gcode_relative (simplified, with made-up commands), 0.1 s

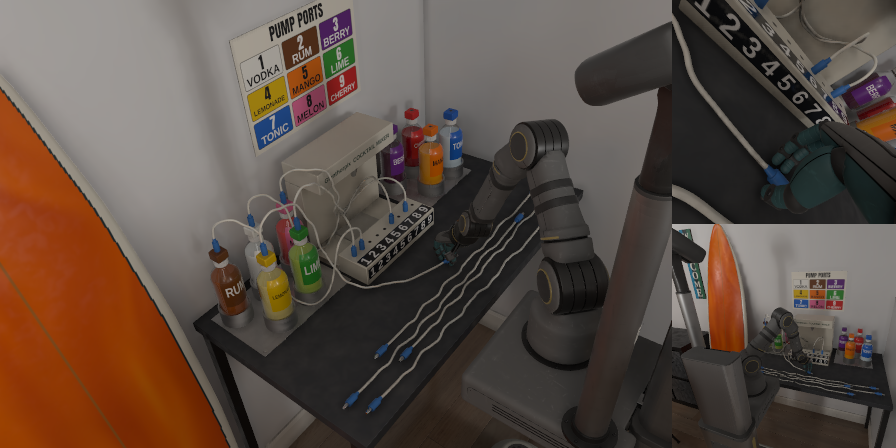R 445 -198 13, -3 -9 -100, 95 -31 0, 23, tips 13 21 104, 20 57 105, 5 57 105. Base. Camera -172 797 1072, 56 -55 -62, -75 -65 -11

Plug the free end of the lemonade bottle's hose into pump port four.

G91 G1 X0.0 Y0.0 Z0.0 A0.0 B0.0 C0.0 S16.3
M100 (thumb) 0.0 5.1 0.1
M100 (index) -0.2 -5.4 0.0
M100 (middle) 0.0 -5.0 0.0
